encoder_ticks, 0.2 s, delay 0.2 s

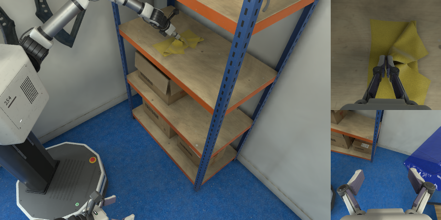R joints 138 43 112 86 -26 -1, 598 -321 934, 63 57 -52, 76 -57 30, 96. L joints 133 36 74 104 29 70, 689 634 982, 47 46 -75, 69 -72 0, 2. Torso joints 602. Camera 761 -547 1763, -7 63 -78, 99 12 1
3623,2541,3324,3028,1752,2034,96,3559,2453,2889,3228,2372,2844,2,602

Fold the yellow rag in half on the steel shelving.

3623,2542,3324,3028,1753,2034,96,3566,2438,2874,3281,2388,2801,24,602
